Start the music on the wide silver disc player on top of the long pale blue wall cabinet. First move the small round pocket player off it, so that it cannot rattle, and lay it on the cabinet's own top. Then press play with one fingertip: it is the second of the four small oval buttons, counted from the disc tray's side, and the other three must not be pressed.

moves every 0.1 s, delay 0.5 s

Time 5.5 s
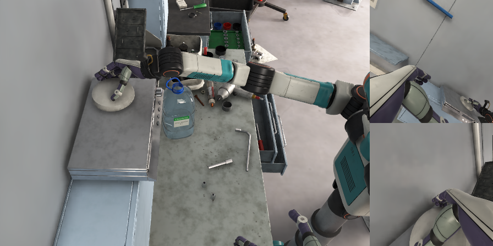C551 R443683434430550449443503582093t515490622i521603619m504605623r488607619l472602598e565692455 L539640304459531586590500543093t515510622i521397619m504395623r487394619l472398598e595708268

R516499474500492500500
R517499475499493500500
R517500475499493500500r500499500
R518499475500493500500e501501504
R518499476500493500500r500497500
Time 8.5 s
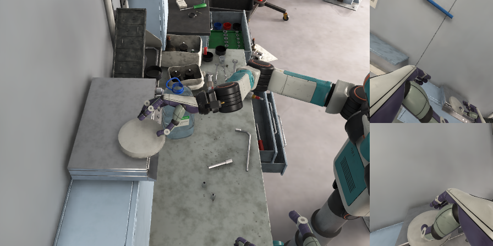C551 R484679393433549444426463556063t515515623i521589623m504596623r487598619l472598600e569702469 L539641304459531586590500543093t515510622i521397619m504395623r487394619l472398598e595708268

R504507501515504518500t500502500i500494500m500495500r500494500l500495502
R504506500515503519500t500502500m500495500r500495500l500494502e503507504
R503506500515503519500t500505500i500495500m500495500r500494500l500495502
R503506501515504519500t500508500i500496500m500495500r500495500l500494502
R503507500515504518500t500508500i500496500m500495500r500496500l500498501
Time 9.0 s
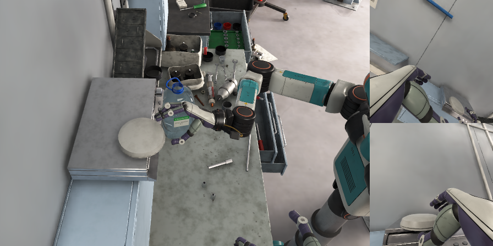C551 R491684394414535463450425543068t515506622i521588623m504591623r487589619l472592603e572709476 L539641304459531586590500543093t515510622i521397619m504395623r487394619l472398598e595708268

R503505500513503516500t500501500i500497500m500495500l500496501
R502504501510502513500t500501500m500496500e501502501
R502503500508502510500t500501500m500497500e501499502
R501502500506502508500i500498500m500499500
R501501500504501505500t501512498i500493500m500496499
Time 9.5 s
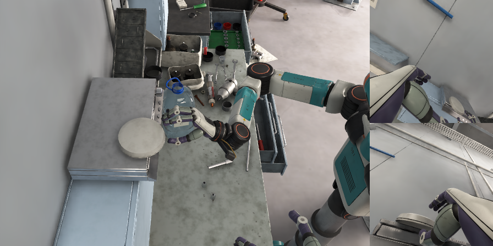C551 R493687395404514475481404522056t515512622i521581623m504584623r487581619l472585606e574714477 L539641304459531586590500543093t515510622i521397619m504395623r487394619l472398598e595708268

R501501500502500502500t500501500i500501500m500499500
R501500501501500501500i500502500
Ri500504500m500502500
Rm500501500
hold
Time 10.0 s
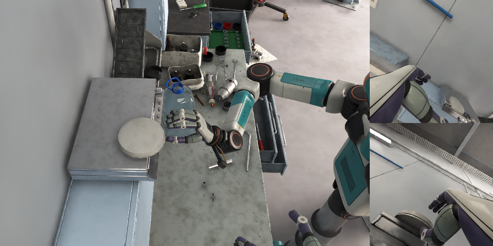C551 R493689395402494481505400503046t515516622i521577623m504578623r487579619l472581607e575716478 L539640304459531586590500543093t515510622i521397619m504395623r487394619l472398598e595708268

hold
R496499499
R491499498
R487499497
R485499497
R487499498
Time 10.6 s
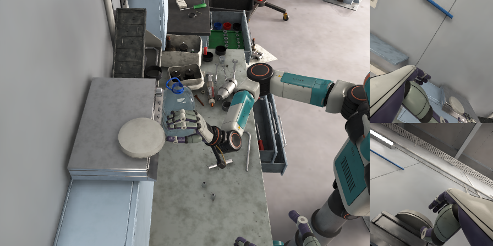C551 R494689395402493481507400501046t515517622i521578623m504578623r487579619l472581607e575716478 L539641304459531586590500543093t515510622i521397619m504395623r487394619l472398598e595708268

R490499499t500502500i500498500m500499500r500498500l500498500e496496494
R494499499t500505500i500495500m500495500r500495500l500495501
R498500499t500505500l500497501
Rt500505500i500495500m500495500r500495500l500497501
Rt500504500i500496500m500495500r500495500l500495500
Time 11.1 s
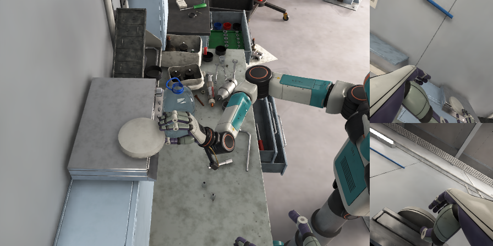C551 R488689394402493481506400501046t515517622i521578623m504578623r487579619l472581607e573716475 L539641304459531586590500543093t515510622i521397619m504395623r487394619l472398598e595708268

R500499500t500504500i500495500m500495500r500495500l500495500
Rt500504500i500495500m500495500r500495500l500495500
Rt500504500i500495500m500495500r500495500l500494500
Rt500505500i500495500m500495500r500495500l501493500
Rt500501500i500499500m499500500r500495500l501494500
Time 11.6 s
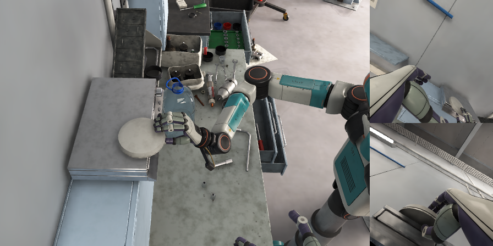C551 R485689393402493481506400501035t515523622i521572623m504572623r487573619l472576607e572715473 L539640304459531586590500543093t515510622i521397619m504395623r487394619l472398598e595708268

Rt501513496i500494499m500497499r500496500
Rt502525490i499487497m500494498
Rt504533485i499482495m501491497r500495499
Rr501494498
Rt504532486i500480494m501489496l500498500
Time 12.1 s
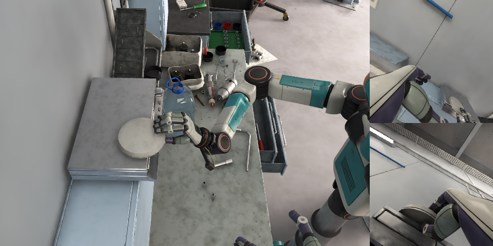C551 R485689393402493481506400501025t515526623i521566623m504566623r487565619l472566608e572715473 L539640304459531586590500543093t515510622i521397619m504395623r487394619l472398598e595708268

hold
Rm500489496
R501498501t503532485
R501494500
R500489498
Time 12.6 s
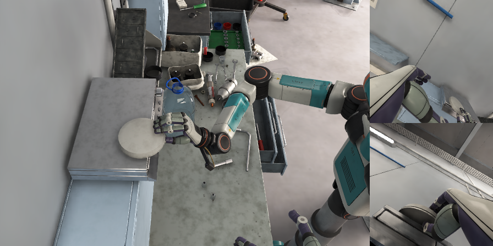C551 R485689393402493481507400501022t516529622i521566623m504566623r488564620l473563608e572715473 L539640304459531586590500543093t515510622i521397619m504395623r487394619l472398598e595708268

R498484490500500501500
R495481480
R491484465e486492468
R487490452e483493454
R488496445e485498447
R491500444e489501445
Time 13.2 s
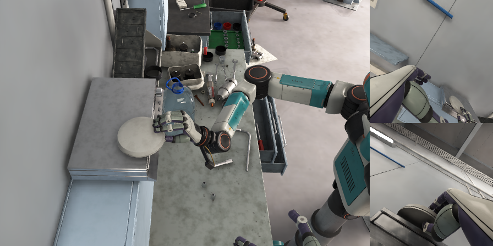C551 R484687393402494481506400501022t516528622i522565623m504565623r488563619l473562608e572714473 L539641304459531586590500543093t515510622i521397619m504395623r487394619l472398598e595708268

R495502445e493500445
R498506447e497500446
R499515450
R499525457
R499535475
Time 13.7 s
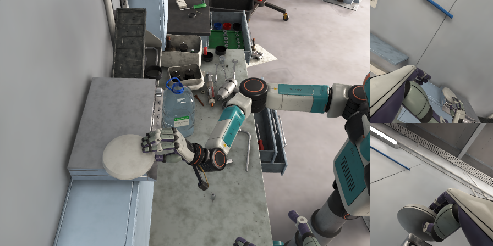C551 R478681369402493481507400501022t516528622i522565623m504565623r488563619l473562608e564711453 L539641304459531586590500543093t515510622i521397619m504395623r487394619l472398598e595708268

R500538493
R500534502
R500524501
R500515499e502504495
R501509499
